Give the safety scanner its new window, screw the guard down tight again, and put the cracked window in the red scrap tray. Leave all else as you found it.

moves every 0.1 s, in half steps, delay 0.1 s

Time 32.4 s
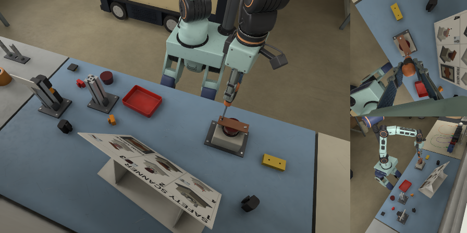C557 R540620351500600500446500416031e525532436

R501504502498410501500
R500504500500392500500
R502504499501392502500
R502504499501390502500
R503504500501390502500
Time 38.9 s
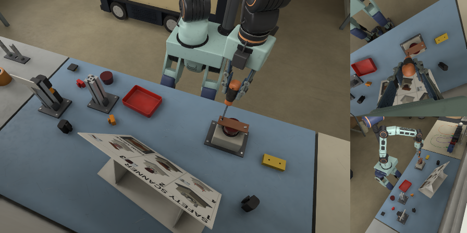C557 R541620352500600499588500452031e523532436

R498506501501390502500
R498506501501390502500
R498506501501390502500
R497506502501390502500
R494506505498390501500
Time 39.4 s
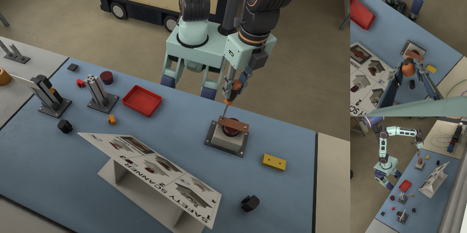C557 R541620352500600500587500550031e522532436

R494506505498390501500
R496506501500390503500
R496506498501390504500
R498506497501390504500
R496506498500390503500
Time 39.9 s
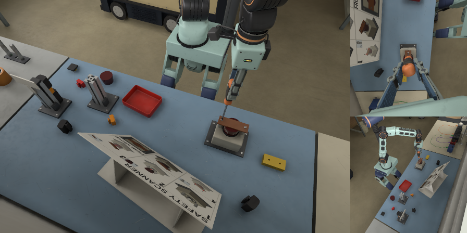C557 R540620352501600500504500600031e521532437

R496506498500390503500
R493506498498390501500
R495506497498390501500
R498504497498400501500
R500494497500436503500
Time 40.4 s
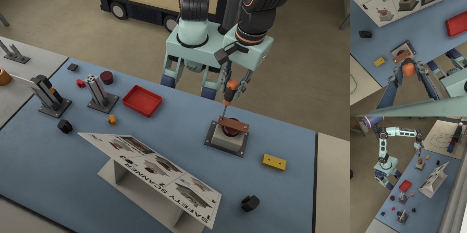C557 R540620352501600500417501556031e519532436

R498484501498482501500
R501484502498540501500
R501492502500586500500
R503500500500604500500
R503500500500608500500
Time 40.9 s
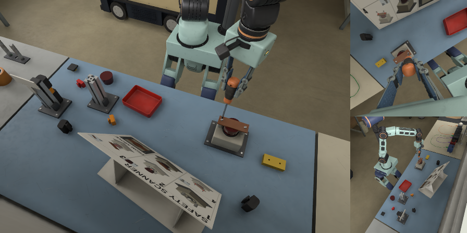C557 R540618352500600500433500574031e519532436

R501498502500606500500
R501500504499608498500
R500500503499608498500
R504498499500608500500
R502500496502608499500
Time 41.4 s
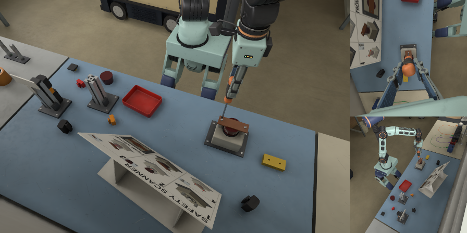C557 R540618353500600499527501596031e520531437

R503500498500608500500
R502500499500608500500
R503500498500608500500
R500500500499608498500
R500500500499608498500
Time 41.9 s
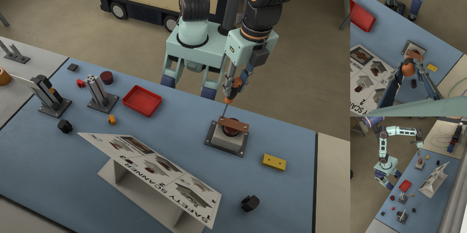C557 R541618352500600500596500527031e522532436

R500498500499608498500
R500500497500606500500
R500500497500608500500
R499500496500608500500
R498500497500608500500e511502501
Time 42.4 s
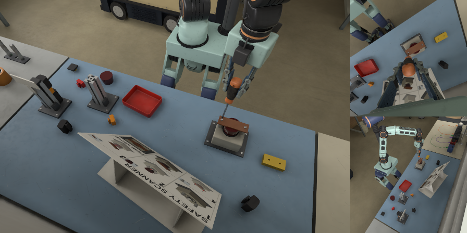C557 R541618351500600500574500433031e523532436

R499500498500610500500
R498498501499608498500
R494498499499608498500
R497500500500608500500
R498502501500600500500
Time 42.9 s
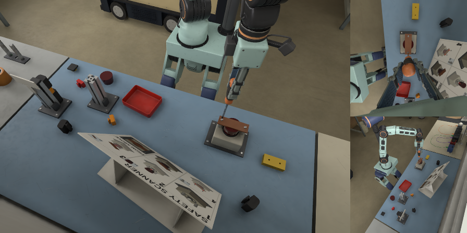C557 R540617351500600500481500402031e524532437

R497506500500564500500
R500510500500522500500
R502514499
R501512502
R498508501
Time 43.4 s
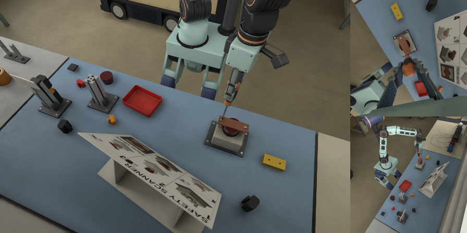C557 R540620351500600500446500416031e525532436

hold
hold
R500506497501456502500
R502506499501410502500
R500506500500390500500
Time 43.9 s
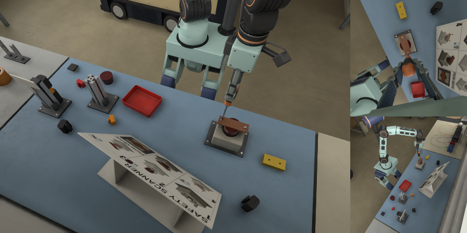C557 R540620351500600500466500406031e525532436

R500506500500390500500
R502506503500390503500
R502506503500390503500
R500506500501392502500
R499506498503390500500
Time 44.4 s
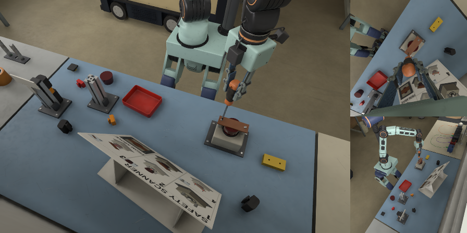C557 R541620352500600499562499421031e524532437

R500506503501390502500
R500506503501390502500
R500506503501388502500
R497506502501390502500
R497506502501392502500
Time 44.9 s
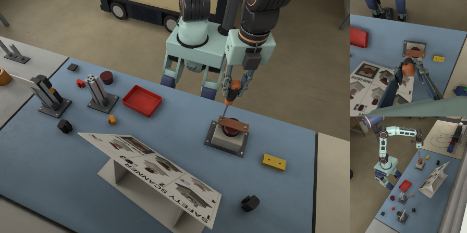C557 R541620352500600500599500512031e522532436

R497506505500392503500
R495506504500392503500
R498506501501390504500
R495506497502390503500
R495506497502390503500
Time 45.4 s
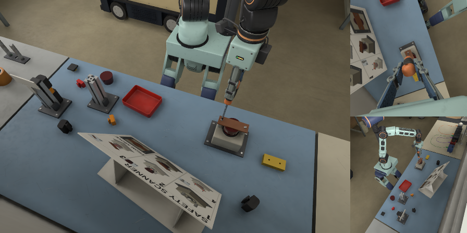C557 R541620352501600500543500590031e521532437

R494506499500390503500
R496506501497388502500
R494506499498390501500
R498506497500390503500
R499506496500390503500
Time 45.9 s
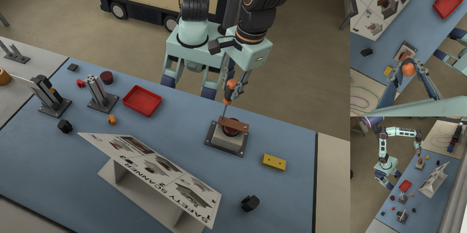C557 R540620352501600500445500584031e520532436

R500504497500398503500
R500494500498434501500
R500484500498484501500
R500484500500540500500
R501492502500586500500
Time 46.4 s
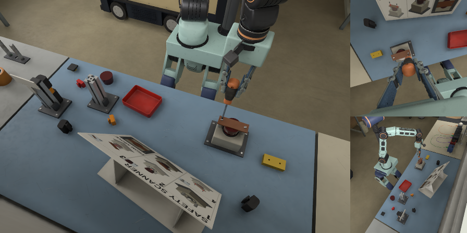C557 R540618352500600499411500545031e519532436

R501500502500604500500
R501500502500608500500
R501500502499606498500
R501498502499606498500
R503498500500606500500
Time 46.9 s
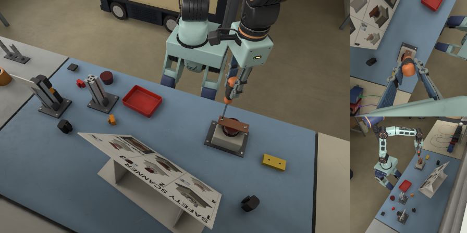C557 R540618352500600500487500599031e520532437

R503500500500608500500
R503500500500608500500
R501498502499608498500
R500500500499608498500
R499500496502608499500
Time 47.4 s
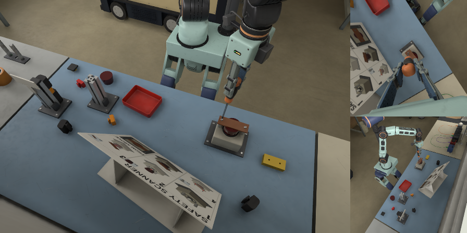C557 R541617352500600499578501563031e521532437

R502500496502606499500
R503500498500608500500
R503500500498608501500
R499500498499608498500
R499500498499608498500
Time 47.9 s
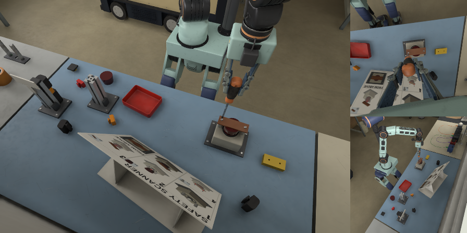C557 R541617352500600500594500467031e522532436

R500500497500606500500
R499500498500608500500
R499500498500608500500
R496498501499610498500
R497500500499608498500
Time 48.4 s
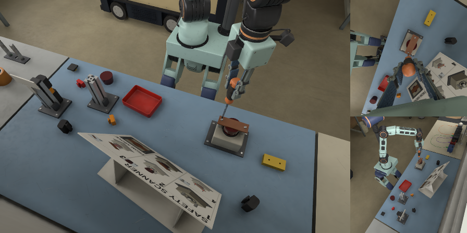C557 R541617351500600500522500402031e523532436

R497500500500608500500
R500500500500598500500
R500506500500564500500e510500500
R498510501
R500512500
